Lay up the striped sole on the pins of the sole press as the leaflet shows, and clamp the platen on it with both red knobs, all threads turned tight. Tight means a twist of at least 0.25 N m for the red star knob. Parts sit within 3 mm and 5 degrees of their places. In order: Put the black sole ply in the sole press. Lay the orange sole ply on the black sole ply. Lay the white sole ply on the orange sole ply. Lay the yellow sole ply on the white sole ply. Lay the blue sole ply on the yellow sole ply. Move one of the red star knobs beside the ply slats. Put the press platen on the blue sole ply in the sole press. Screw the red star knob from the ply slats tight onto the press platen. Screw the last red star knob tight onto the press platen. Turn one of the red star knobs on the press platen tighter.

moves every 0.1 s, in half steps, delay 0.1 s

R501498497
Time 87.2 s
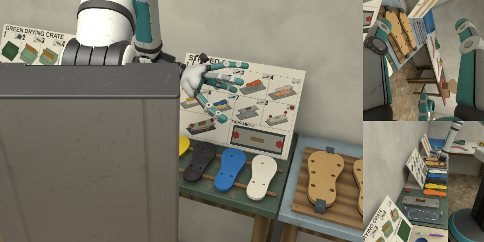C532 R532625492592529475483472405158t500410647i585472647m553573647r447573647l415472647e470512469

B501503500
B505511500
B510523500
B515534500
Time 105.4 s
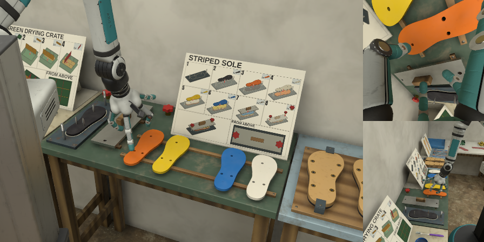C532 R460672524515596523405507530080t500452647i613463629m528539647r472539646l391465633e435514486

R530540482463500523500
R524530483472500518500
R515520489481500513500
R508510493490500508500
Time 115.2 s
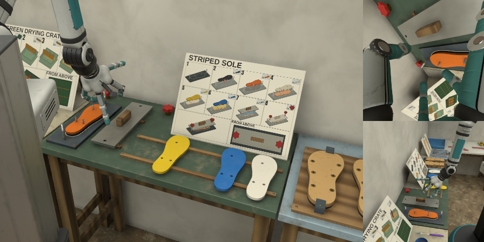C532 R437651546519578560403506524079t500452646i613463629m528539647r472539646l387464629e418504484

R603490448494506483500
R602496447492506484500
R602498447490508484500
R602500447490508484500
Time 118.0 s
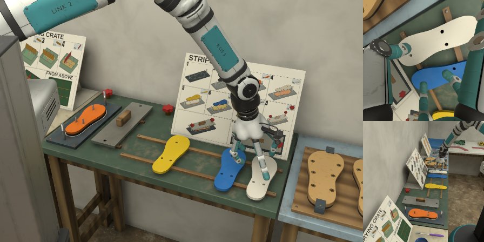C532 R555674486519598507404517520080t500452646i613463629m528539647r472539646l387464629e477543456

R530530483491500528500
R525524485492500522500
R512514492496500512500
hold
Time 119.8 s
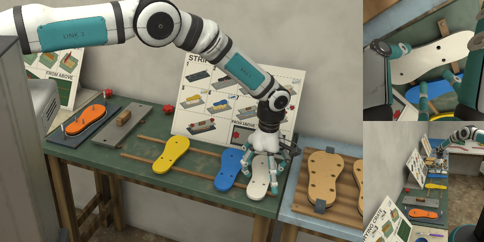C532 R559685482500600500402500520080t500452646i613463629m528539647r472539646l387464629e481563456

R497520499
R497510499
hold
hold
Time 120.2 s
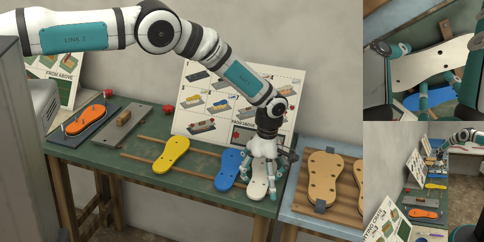C532 R559689482500600500402500520080t500452646i613463629m528539647r472539646l387464629e481565456

hold
Rt500503500m498497500r502497500
Rt500507500m497496500r504494500
Rt500504500m497496500r503496500
Rt500505500m497496500r503496500
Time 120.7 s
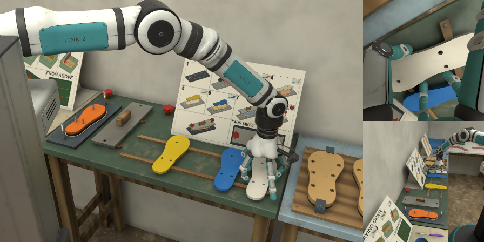C532 R559689483500600500402500520071t500457647i613463629m525536647r475535647l387464629e481565456

Rt500501500m500499500r500499500
Rt500503499i498501501m499498499r501498499l502500502
Ri497501503l504501504
Ri497501503m499497499
Rt500503500i495502504r501498500
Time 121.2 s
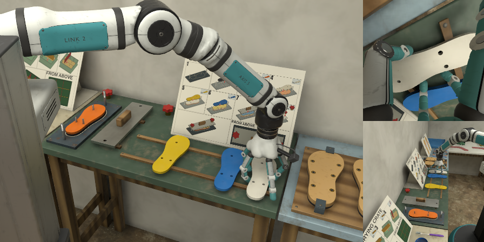C532 R559689483500600500402500520070t500457646i611464631m525535646r475534646l390464632e481565456

Ri497501502
hold
R497486499i498500502
R497462499
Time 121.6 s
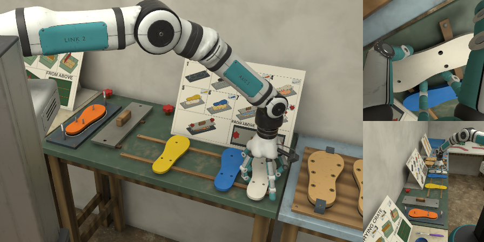C532 R559688482500600500402500520069t500457647i608465634m525535646r475534646l391465633e481564456

R491438503
R476426510i501500499
R452432520
R424454532
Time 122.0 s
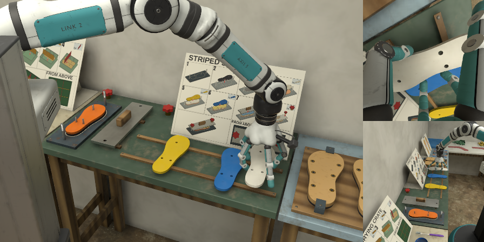C532 R554674485501600500402501520069t500458647i605466636m525535646r476534646l391465633e478548457

R405478538
R398492543
R398496543
R398498543
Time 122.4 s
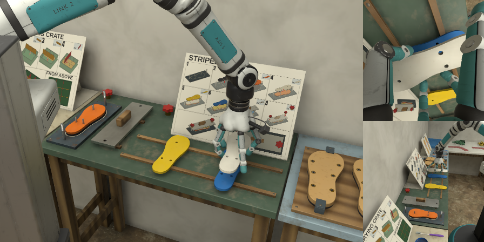C532 R530672495501600500402501520069t500458647i605466636m525535646r476534646l391465633e470534463

R398498543
R396498543501502502500
R396496543
R398498543
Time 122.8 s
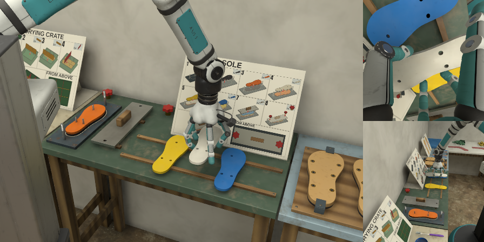C532 R511672504500600500402500521069t500458647i605466636m525535646r476534646l391465633e461526471

R398498543
R396498543
R396498543
R398496543
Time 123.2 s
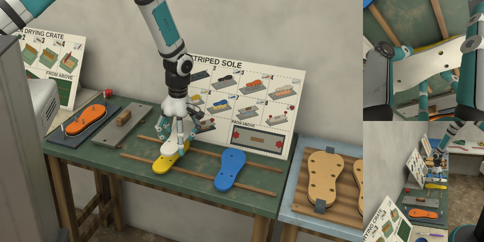C532 R489672513500600500402500521068t500458647i605466636m525535646r476534646l391465633e451521478

R399498545
R400498547t500503499m498498500l501500501
R400500548
R403502550
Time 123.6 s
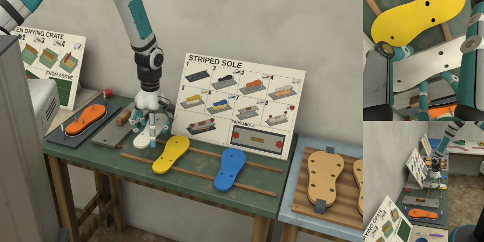C532 R467672524500600500402500521068t500458647i605466636m525535647r476534646l392465633e440518486

R404502553
R407502555
R407502557
R407504557
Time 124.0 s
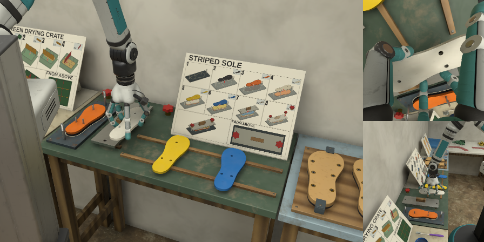C532 R447673536500600500402500521067t500459646i605466636m524535647r476534646l392465634e427519494

R408504559
R408504559
R408502559
R408502559
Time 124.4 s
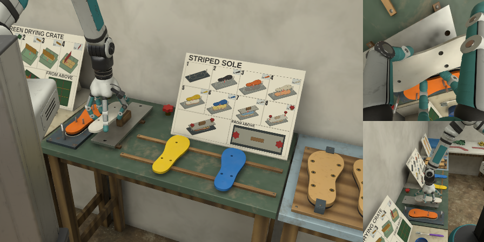C532 R424674550500600500402500521067t500459646i605466636m524534647r476534646l392465634e415522501

R413504555501502502500
R424502549
R439502538
R458500527
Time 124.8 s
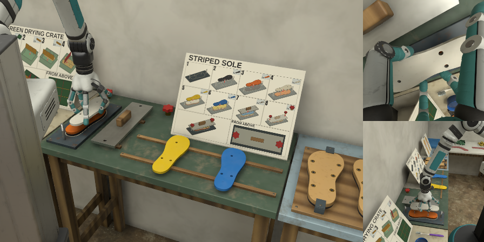C532 R410675560500600500402500522067t500459646i605466636m524534647r476534646l392465634e405526505

R475500515
hold
Rr501498500
hold
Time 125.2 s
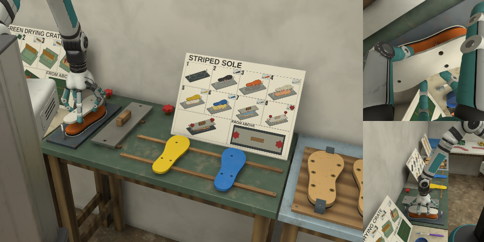C532 R406675562500600500402500522067t500459646i605466636m524534647r476533646l392465634e403527506

hold
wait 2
R503498497
hold
hold
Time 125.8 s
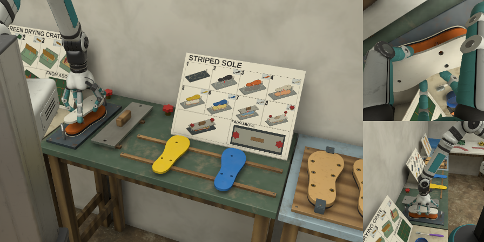C532 R407675561500600500402500522067t500459646i605466636m524534647r476533647l392465634e403527506

hold
R502506499
R504514501500502500500
R504514501
R502510499
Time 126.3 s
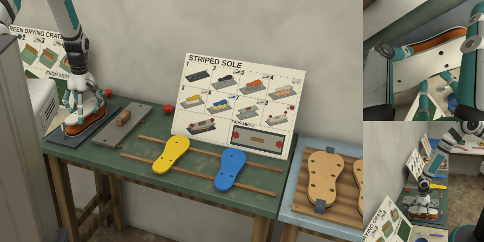C532 R407677562500600500403500522067t500459646i605466636m524534647r476533647l392465634e403529507

R501506497
hold
R501498497
hold
Ri503499498m500498500
Rt500501500i501500499m500499500r500499500
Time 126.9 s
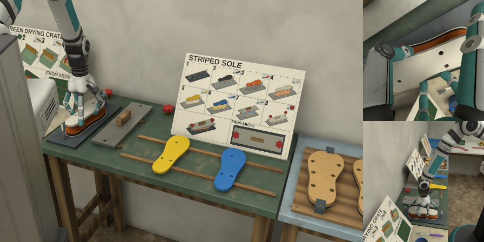C532 R407678562500600500403500522067t500459646i606466636m524534647r476533647l392465634e403530507

Rt500499500i499500500m500501500r500501500
Ri499500501m500501500r499501500
Rt500499500i497501502m501501500r499501500
Rt500499500m501501500r499501500
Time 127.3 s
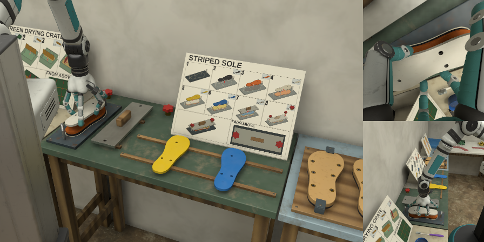C532 R407678562500600500403500522069t500457647i605466636m524535647r475534647l392465634e403530507

Rt500497500i499500501m502503500r498503500
Rt500495500i503499498m503504500r497504500l498500499
Ri507498494m503503500r497504500l497499497
Ri507498494l496499497
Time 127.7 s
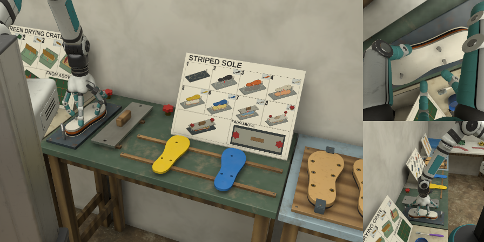C532 R407678562500600500403500522078t500453647i606466636m527538647r473538647l392465633e403530507

Ri504499497
Ri504499497l496499496
Ri504499496
Ri504499496
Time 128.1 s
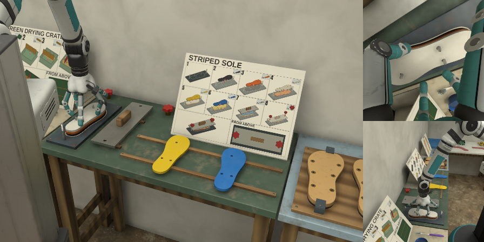C532 R407678562500600500403500522080t500452647i609465633m528539647r472539647l388464629e403530507

hold
R501494497502500499500i502499498
R508464493512500498500
R518434485524500496500
R540422468540502493500i504499496
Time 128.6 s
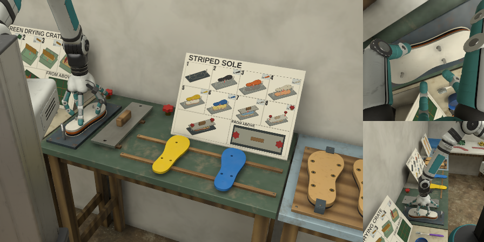C532 R408674561501600506403499522080t500452647i609465633m528539647r472539647l387464629e404522502

R558432453552502491500
R557448456549500490500
R549462464540500488500i502499498
R549470469536502488500
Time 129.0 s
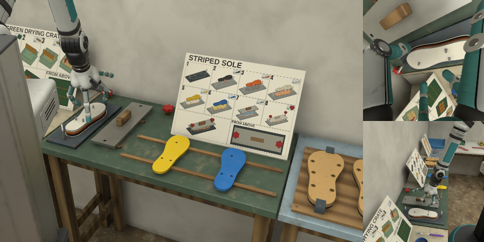C532 R420659553508590542403499522080t500452647i609465632m528539647r472539647l387464629e409508491

R551470464532502487500
R566464452528504482500i504499496
R587464439519506481500
R602470432506506481500
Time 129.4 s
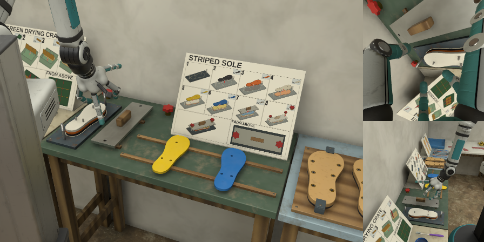C532 R432653546518580558403504524080t500452647i609465632m528539647r472539647l387464629e416504485

R605484431496508482500i502499498
R595498438492508484500
R585512444493506485500
R576522449492506488500i504499496
